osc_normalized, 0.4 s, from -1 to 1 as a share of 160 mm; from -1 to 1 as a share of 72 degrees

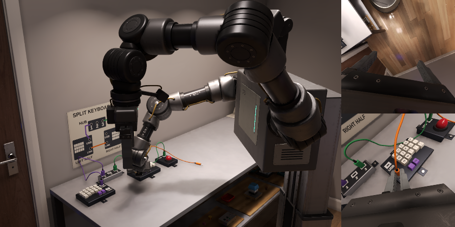R 543 -409 43, 5 -76 -64, -100 -6 -1, 11. L 535 348 494, 0 0 -100, 0 100 0, 110. Base. Camera 487 1058 816, -7 -95 -30, -100 7 0

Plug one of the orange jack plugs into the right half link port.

[0.000, -0.002, 0.001, 0.002, -0.001, -0.005, 0.53, 0.000, 0.000, 0.000, 0.000, 0.000, 0.000, -1.00, 0.000, 0.000, 0.000]
